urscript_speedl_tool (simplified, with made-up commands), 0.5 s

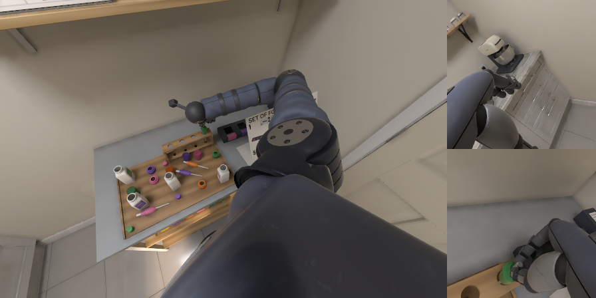R -99 523 513, -16 98 12, 37 -5 93, 0, tips 15 37 125, 16 58 126, 6 44 69, -10 41 61, -21 40 55. L -553 318 -188, -33 94 10, 90 34 -26, 96, tips 15 12 123, 21 -106 124, 4 -106 125, -13 -107 122, -28 -104 102. Base. Head -54 55. Camera 704, 0 82 57, 100 0 0

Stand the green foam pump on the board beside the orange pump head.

right: speedl(in_tool([-0.012, -0.003, 0.057, 0.00, 0.00, 0.00]), a=5)
right: rq_move(255)
right: set_thumb([0.000, 0.000, 0.000])
right: set_index([0.000, 0.000, 0.000])
right: set_middle([0.000, 0.000, 0.000])
right: set_ring([0.000, 0.000, 0.000])
right: set_little([0.000, 0.000, 0.000])
left: speedl(in_tool([0.000, 0.000, 0.000, 0.00, 0.00, 0.00]), a=5)
left: rq_move(0)
left: set_thumb([0.000, 0.000, 0.000])
left: set_index([0.000, 0.000, 0.000])
left: set_middle([0.000, 0.000, 0.000])
left: set_ring([0.000, 0.000, 0.000])
left: set_little([0.000, 0.000, 0.000])
set_base([0.000, 0.000, 0.000])
set_head([0.00, 0.00])
